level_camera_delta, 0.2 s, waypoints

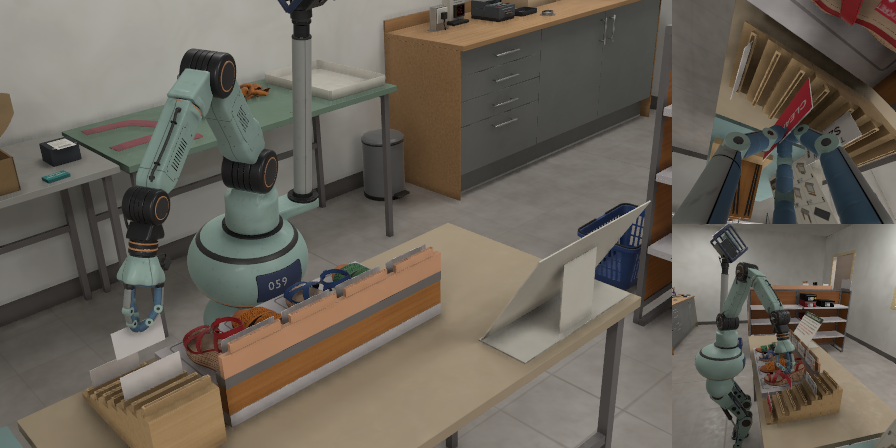R -466 859 1406, -17 95 -27, 65 -10 -76, 0, tips 0 -8 146, 5 4 146, -6 4 146. Base. Camera 1049, -3 42 91, 100 6 0

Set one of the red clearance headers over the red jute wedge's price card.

R552469488493498491509t500516490i481488485m519489486 B500500500
